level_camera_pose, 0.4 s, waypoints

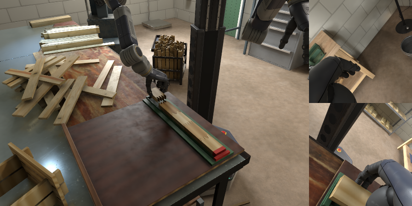R -7 531 869, 0 100 1, 85 0 52, 41, tips 15 17 124, 24 73 125, 6 73 125, -10 43 56, -22 42 51. L 417 274 659, 0 100 0, -19 0 98, 96, tips 15 12 123, 21 -106 124, 4 -106 125, -13 -107 122, -28 -104 102. Base. Camera 599, -2 56 83, 100 3 0
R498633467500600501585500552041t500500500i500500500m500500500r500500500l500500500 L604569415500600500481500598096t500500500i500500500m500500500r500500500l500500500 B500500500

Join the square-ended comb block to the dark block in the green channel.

R499635466500600501586500552026t502521496i499490498m499490497
